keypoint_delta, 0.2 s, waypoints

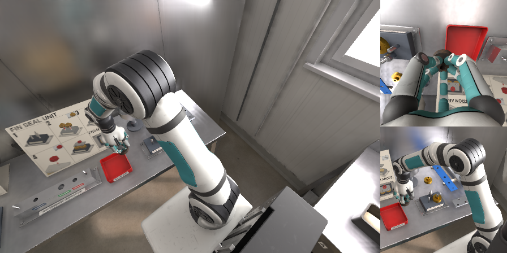R -349 679 424, 1 100 0, -96 0 28, 18, tips 0 -17 146, 15 -5 146, 9 13 146, -10 14 146, -17 -6 146. Camera 830, 0 77 64, 100 0 0

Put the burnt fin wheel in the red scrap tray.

R462507473484500504513500496t500521487i472512478m484475479r515471477l531510476
